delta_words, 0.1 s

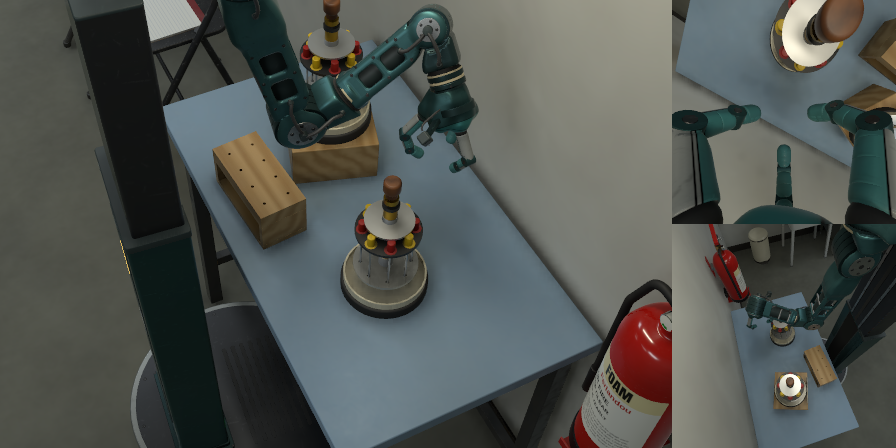R 197 1205 1103, 0 100 0, -51 0 86, 60, tips 0 -38 144, 33 19 145, -33 19 145. Base. Camera 1503, 1 79 62, 100 -1 0

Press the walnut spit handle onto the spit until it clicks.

done
